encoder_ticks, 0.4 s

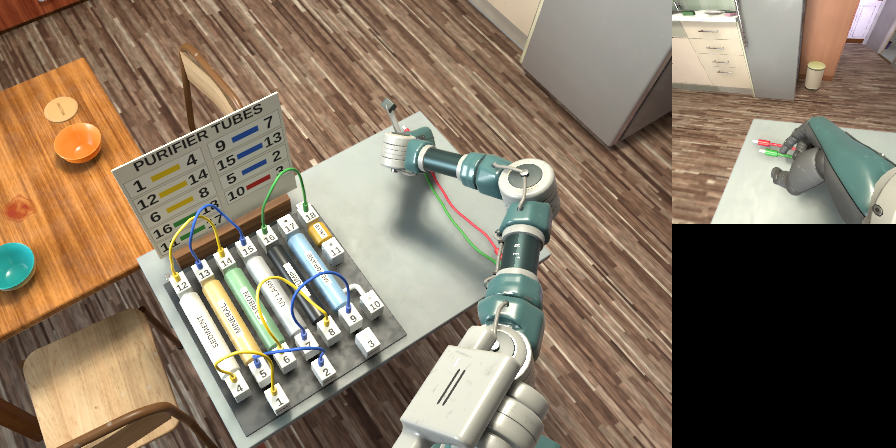R joints 70 81 -95 73 -136 66 -26, 453 -715 866, 48 -30 -82, -61 -79 -8, 12, tips 15 28 124, 15 66 126, 6 44 74, -10 40 66, -22 39 60. Torso joints 690. Base. Camera 132 190 2092, 25 -43 -87, -87 -49 -1
2841,2968,966,2877,503,2796,1754,12,15,28,124,15,66,126,6,44,74,-10,40,66,-22,39,60,690,0,0,2048

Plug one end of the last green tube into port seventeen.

2787,2955,938,2807,443,2674,1752,12,15,27,125,15,66,126,6,44,74,-10,41,66,-22,39,60,690,0,0,2048
